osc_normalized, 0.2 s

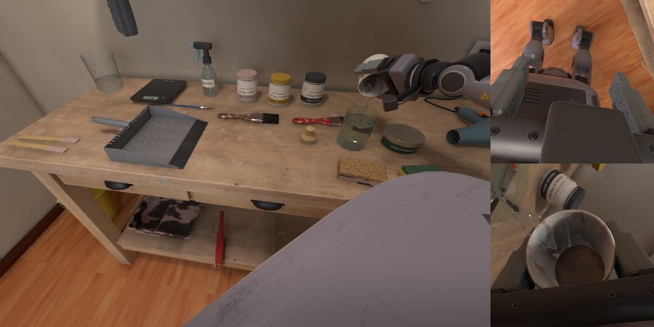R 389 -645 180, 89 -26 -39, 46 52 71, 74. L 340 -34 374, 0 0 -100, 0 -100 0, 94. Camera 126 -48 400, 59 -43 -68, -59 -81 0

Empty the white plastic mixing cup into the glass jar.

[-0.017, 0.024, 0.010, -0.104, -0.075, 0.001, -0.37, 0.000, 0.000, 0.000, 0.000, 0.000, 0.000, -1.00]
